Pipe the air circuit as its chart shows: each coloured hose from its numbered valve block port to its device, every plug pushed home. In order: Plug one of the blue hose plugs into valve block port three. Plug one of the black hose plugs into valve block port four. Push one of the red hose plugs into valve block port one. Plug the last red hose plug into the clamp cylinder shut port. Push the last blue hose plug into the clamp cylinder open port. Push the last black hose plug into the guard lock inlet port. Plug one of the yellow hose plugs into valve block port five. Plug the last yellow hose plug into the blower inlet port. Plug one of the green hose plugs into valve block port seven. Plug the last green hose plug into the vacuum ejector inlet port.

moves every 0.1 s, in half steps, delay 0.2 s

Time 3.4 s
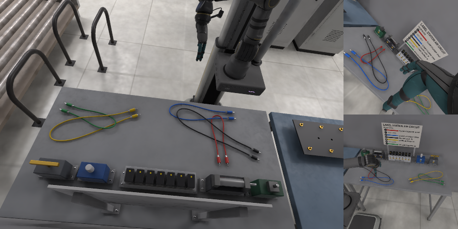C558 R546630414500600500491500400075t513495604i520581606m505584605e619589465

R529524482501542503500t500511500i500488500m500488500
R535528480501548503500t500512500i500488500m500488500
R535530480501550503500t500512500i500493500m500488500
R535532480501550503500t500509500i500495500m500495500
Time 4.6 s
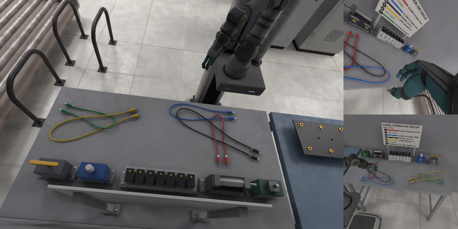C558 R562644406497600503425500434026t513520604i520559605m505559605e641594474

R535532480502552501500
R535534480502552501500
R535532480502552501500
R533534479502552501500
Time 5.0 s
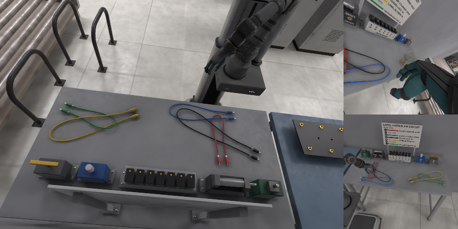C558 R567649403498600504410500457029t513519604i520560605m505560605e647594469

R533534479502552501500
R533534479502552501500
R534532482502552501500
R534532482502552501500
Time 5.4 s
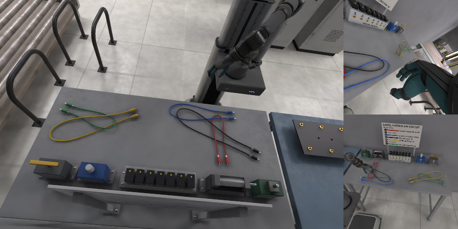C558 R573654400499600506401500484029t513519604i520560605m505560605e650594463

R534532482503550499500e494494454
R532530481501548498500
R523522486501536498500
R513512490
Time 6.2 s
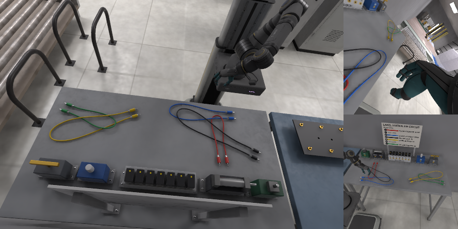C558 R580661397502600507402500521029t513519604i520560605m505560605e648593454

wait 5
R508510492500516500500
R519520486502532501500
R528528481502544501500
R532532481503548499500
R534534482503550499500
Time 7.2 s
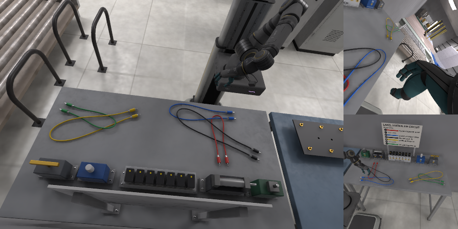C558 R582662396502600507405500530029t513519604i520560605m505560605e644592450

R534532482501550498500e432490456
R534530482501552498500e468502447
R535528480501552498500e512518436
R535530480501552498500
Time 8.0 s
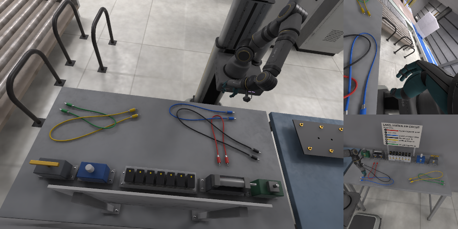C558 R593672390507600507434500575029t513519604i520560605m505560605e642595432

R534534482502552496500e515534445
R534534482501552498500e508532451
R534534482501550498500
R534532482499550497500
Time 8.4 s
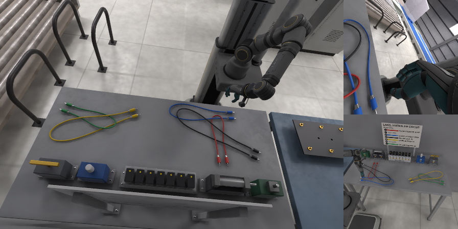C558 R599678387510599505458500591029t513519604i520560605m505560605e645601423

R531534483499550497500
R528540486499544497500
R523544488501536498500
R514542493501524498500
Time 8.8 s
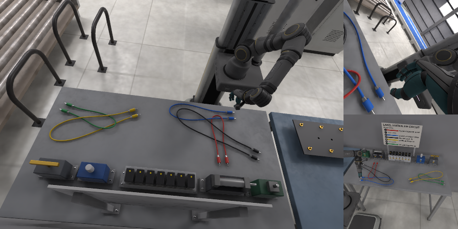C558 R604683384512599502484500599029t513519604i520560605m505560605e646606417

R509534495
R501524498
R500514500
hold
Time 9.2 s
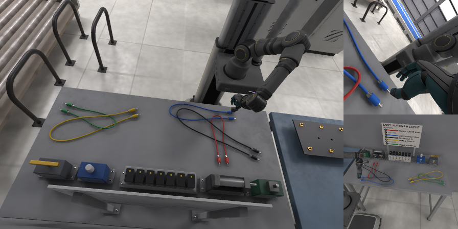C558 R607689383513599501497500600029t513519604i520560605m505560605e647610413

hold
hold
hold
R496506498t500501500i500499500m500499500
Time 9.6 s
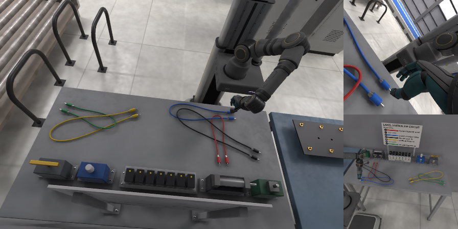C558 R607691383513599501497500600029t513519604i520560605m505560605e647610413

R496514500498502499500t500507499i500498500m500497500e494502493
R491530501t500502500i500499500m500499500e493508486
R490540502t500504500i500499500m500498500
R490546502500502500500t501513497i499493499m500493498e504528476
R493544501t500500501i500500501m500499500e515536476
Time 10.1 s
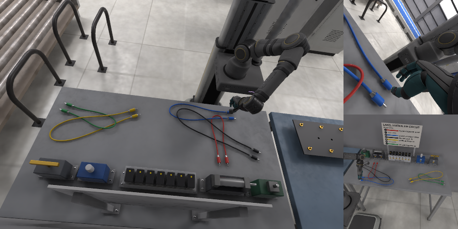C558 R606694383513599500498500600024t513522604i520558605m505558605e646611411

R495540502t501507498i500496499m500496499
R496534500t499493501i501502500m500502501
R497526501
R498518499i500502501
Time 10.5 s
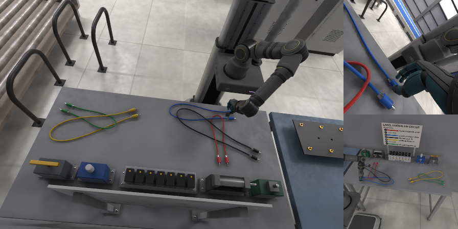C558 R605701384513599500499500600014t513528603i520554604m505554604e648616408

hold
hold
hold
Rt500502500i500498500m500498500
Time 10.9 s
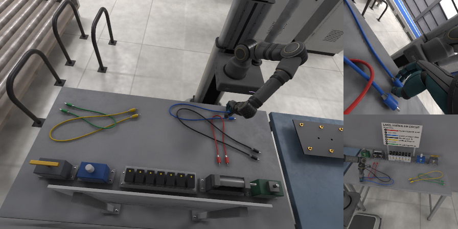C558 R605703384513599500499500600022t512522604i520556605m505556605e648617407

Rt500504500i500495500m500496500
Rm500496500
Rt500504500i500494500m500496500
Ri500494500m500496501
Rt500499500i500494500m500501500
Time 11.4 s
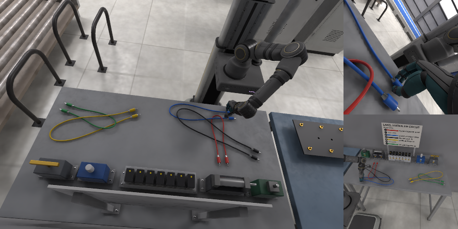C558 R605703384513599500499500600015t512525604i520553606m505552605e648617407

Rt501502499i500497499m500499499
Rt501511497i499495498m500495497
Rt502519494i498492497m500491497
Rt502520493i498490496m499491496
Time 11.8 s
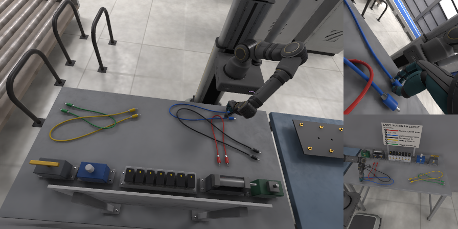C558 R605703384513599500499500600012t513526604i520550606m505551605e648617407

Rm499491496
Ri498489496
hold
hold
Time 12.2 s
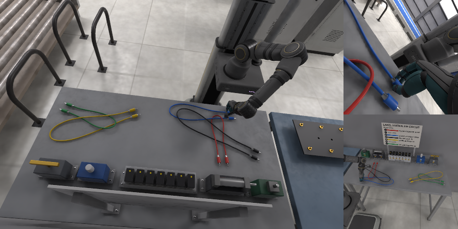C558 R605703384513599500499500600010t512527604i519550605m505551605e648617407

R500494500
R500484500
R496468500500496500500
R492454503500490500500
R484448506501478498500
R476448509500466500500
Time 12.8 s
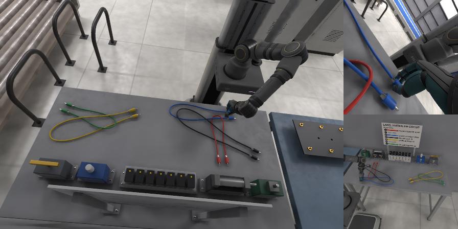C558 R605700384513599500498500600010t512527604i519550605m505551605e649615408

R469450511500456500500
R467450512500450500500e499464537
R464450513500448500500e496462540
R464452513500448500500e495462541
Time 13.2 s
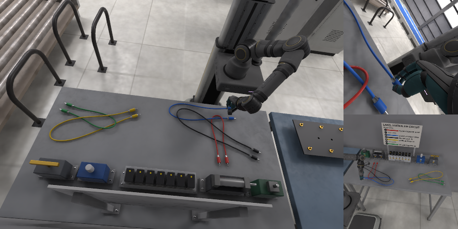C558 R601692385513599502480501598010t512528604i519550605m505550605e649611413

R464452513502448501500e496462544
R464454513502448501500
R464454513502448501500
R464454513500446500500
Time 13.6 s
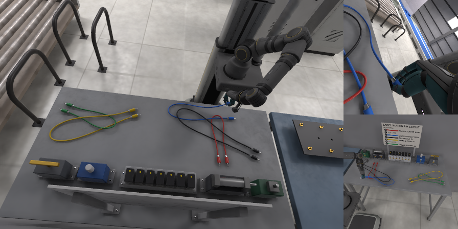C558 R596685387512599506453501588010t512528604i519550606m505550605e648604420

R465458511503448499500
R465462511503448497500
R466466507505450498500e474468550
R466468507506450496500e471470548
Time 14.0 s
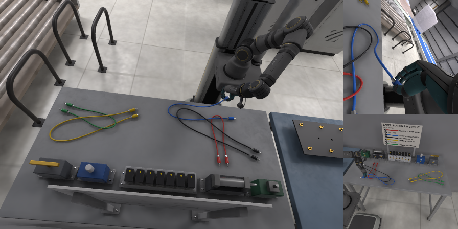C558 R590678389510599509430501572010t512528604i519550606m505550605e647599428

R467468505506450496500e468472549
R467470505506450496500e467474547
R468470504508450497500e466474549
R468472504507450499500
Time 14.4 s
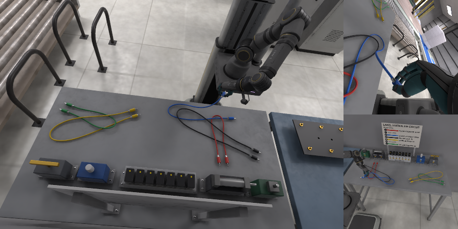C558 R585672391509598515413501550010t512528604i519550606m505550605e642594436

R468472504507450499500
R468474504507450499500
R467472505509450499500
R469472506509450499500
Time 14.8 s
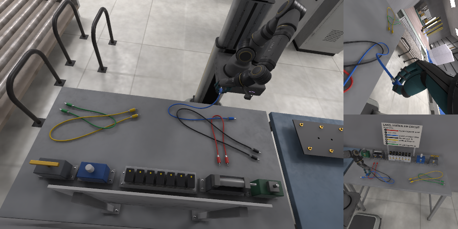C558 R580668392506598520403500525010t512528604i519550606m505550605e637591443

R469470506509450499500
R470470504508450501500
R470470504508450501500
R470472504507450503500
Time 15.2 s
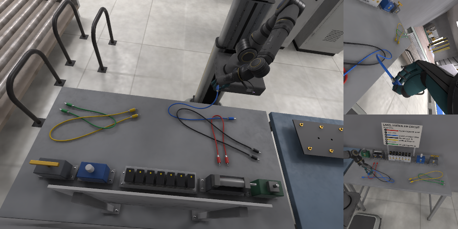C558 R575663393500597526400501498010t512528604i519550606m505550605e640591448

R470470504507450503500
R469470506507450503500
R469470506507452503500
R469472506507452503500
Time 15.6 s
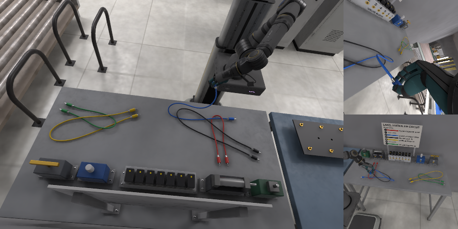C558 R571659394491595529404500471010t512528604i519550606m505550605e643592452

R469472506507452505500
R472474505507454505500t501518493
R477478503505464504500
R484484502503474503500
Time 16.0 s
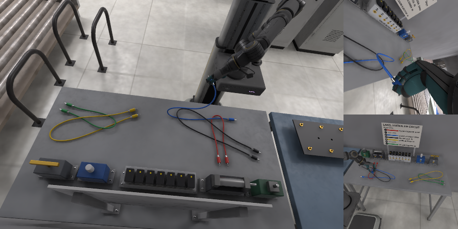C558 R566654395482594529415500447010t512528604i519550606m505550605e644592457

R489492500502484501500
R496496500502492501500
hold
R498500499
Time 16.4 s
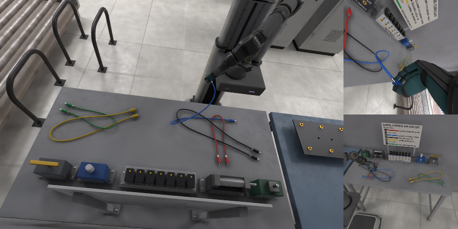C558 R563652395477593527424500435010t512528604i519550606m505551605e643592459

hold
hold
B501498500
B503491500
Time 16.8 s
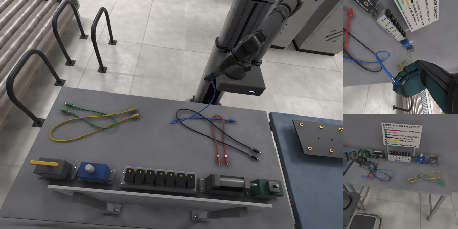C558 R563652395476593528424500435010t512528604i519550606m505551605e643592459

B506480500
B509470500
B512461499
B515453499
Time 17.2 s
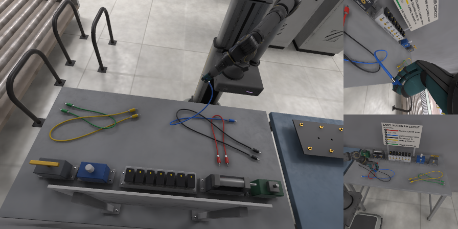C558 R555652394476593528424500435010t512528604i519550606m505551605e635592457

B517446500
B518440500
B519437500
B520436499
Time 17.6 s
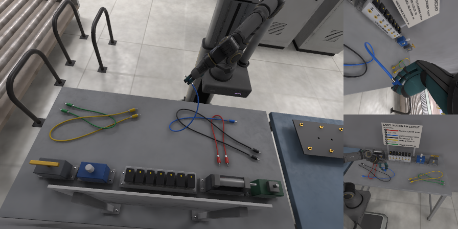C558 R532652388476593528424500435010t512528604i519550605m505551605e613592451

B520436499
B520437500
B518441500
B516447499
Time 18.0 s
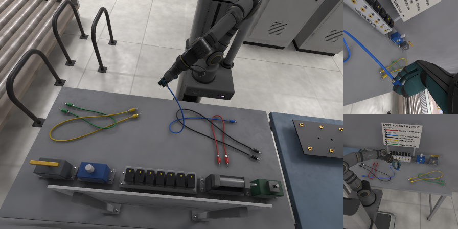C558 R504652382476593528424500435010t512528604i519550605m505551605e585592445

B514454499
B512462500
B509471500
B506482500
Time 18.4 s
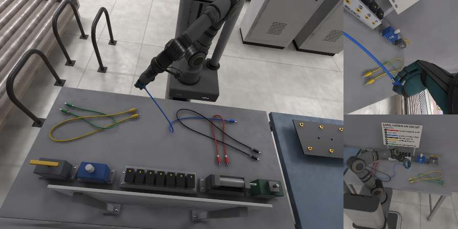C558 R483652377476593528424500435010t512528604i519550605m505551605e564592440

B503492500
hold
hold
hold
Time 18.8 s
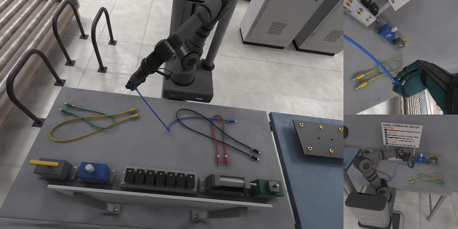C558 R478652376476593528424500435010t512528604i519550605m505551605e559592439

hold
R502502494500496500500
R507506490498488499500
R515510480498478499500
R521516472497466497500
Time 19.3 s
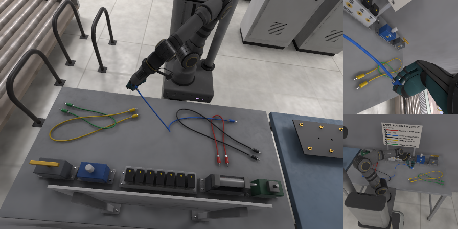C558 R479652375476593527425500434010t512528604i519550605m505551605e559592439

R526520465497458497500
R529524462498452495500
R530526461498450495500
R531526459498448495500
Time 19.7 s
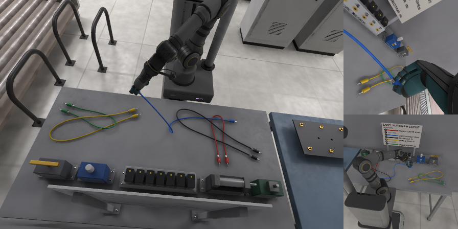C558 R482655370472594521440500420010t512528604i519550605m505551605e557591442

R532526457498448495500
R532526457498448495500
R532526457498448495500
R531524459498448495500
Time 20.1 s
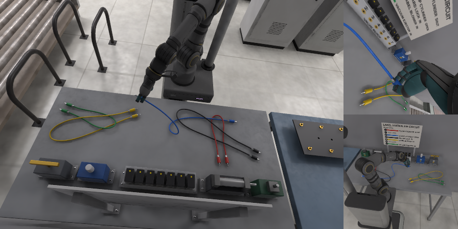C558 R487659364471595512465501406010t512528604i519550605m505551605e551590445

R531524459498448495500
R531524459498448495500
R532526457498448495500
R532526457500448496500
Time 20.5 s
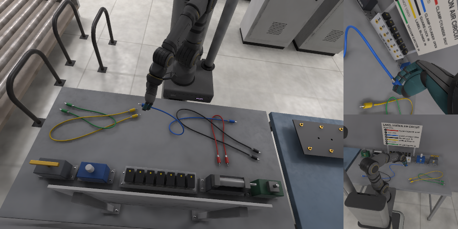C558 R492663357471596503492500400010t512528604i519550605m505551605e543589444

R532526457500448496500
R529524458501448494500
R529524458501448494500
R530524456500446496500
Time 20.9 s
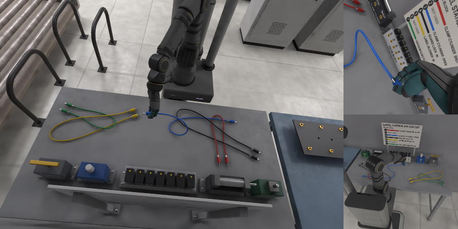C558 R498667350474597495520500402010t512528604i519550605m505551605e537588439

R530524456500446496500
R530524456502448496500
R530526456502448496500
R530526456502448494500
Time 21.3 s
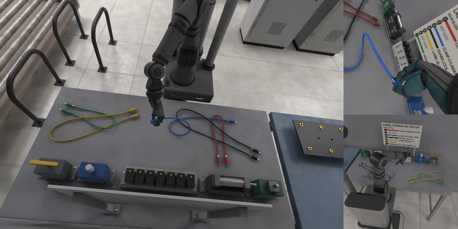C558 R502671344479597489547500412010t512528604i519550605m505551605e534589429

R530526456502448494500
R532526457502448494500
R532526457503448497500
R532526457503448497500
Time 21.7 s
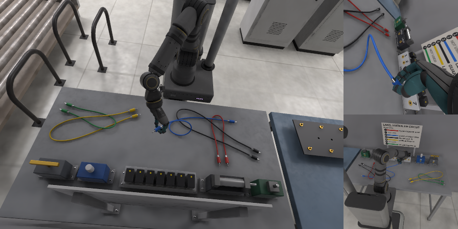C558 R507675337485598486570500428010t512528604i519550605m505551605e533591417

R529526458503448497500
R530526456504448495500
R530526456504448495500
R532526457505448498500
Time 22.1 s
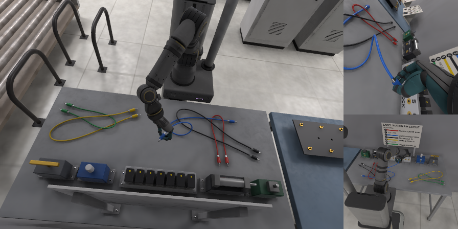C558 R513679330491598485587501451010t512528604i519550605m505551605e531596405

R530526456505448498500
R530526456505450498500
R524532454503458499500
R520536454503466499500
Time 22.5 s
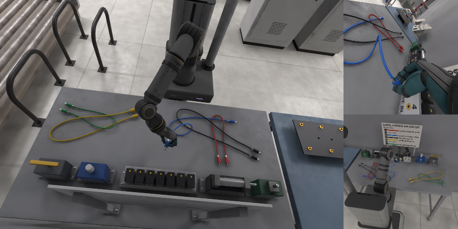C558 R518683323496599486597500477010t512528604i519550605m505551605e529604394

R510534461
R506526470500488500500
R502516481
R500510489
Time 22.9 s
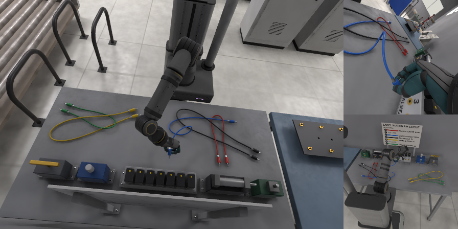C558 R520688317499599487600500492010t512528604i519550605m505551605e527611386

R499504493
hold
R499502497
hold
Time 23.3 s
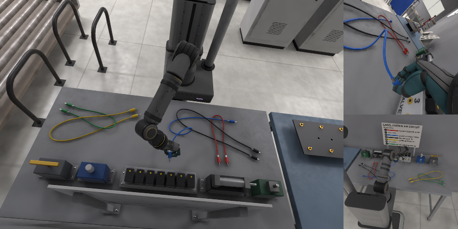C558 R520690315499599487600500493010t512528604i519550605m505551605e527613385

hold
hold
R500502496
R500504489
R503508477498498499500
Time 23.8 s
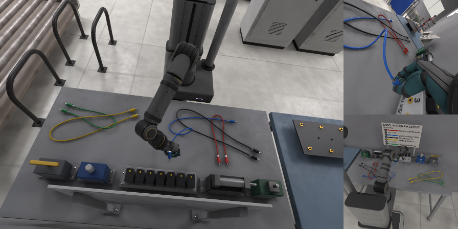C558 R520690315499599487600500492010t512528604i519550605m505551605e527613385

R503512467496496498500
R506514461
R503512462
R502508466497498501500
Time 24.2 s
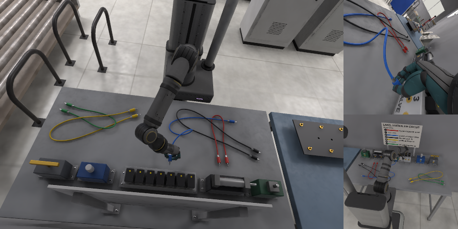C558 R521692311499599486600500494010t512528604i519550605m505551605e526617382

R500504474
R499500478
R498500480
R498500484
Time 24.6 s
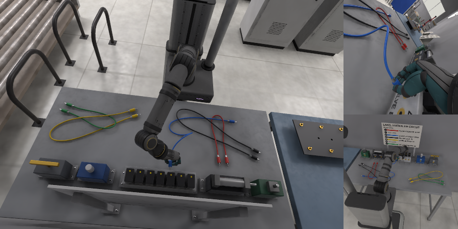C558 R521693306499599485600500495010t512528604i519550605m505551605e525622379

R498498488
hold
hold
R499500497
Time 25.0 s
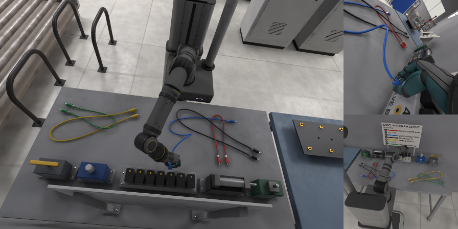C558 R521692304499599485600500495010t512528604i519550605m505551605e524624378

hold
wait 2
R499500497t504524490i498487495m499487494
Rt504526489i498486494
R498500495
